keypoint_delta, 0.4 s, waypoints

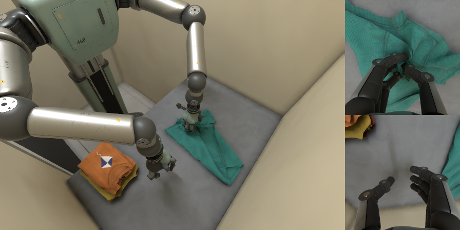R -53 685 202, 11 99 -3, 68 -5 73, 35, tips 0 -27 145, 23 25 147, 0 25 146, -23 25 147. L 89 759 449, 2 100 -5, 68 2 73, 0, tips 0 3 144, 23 1 144, 0 -14 149, -23 6 144. Base. Camera 785, -1 82 57, 100 2 0

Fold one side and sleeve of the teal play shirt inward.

R500500500497501497504501503t500500500i500500500m500501500r500500500 L499482502502501495502500495t500488493i500502499m500514495r500501500 B500500500
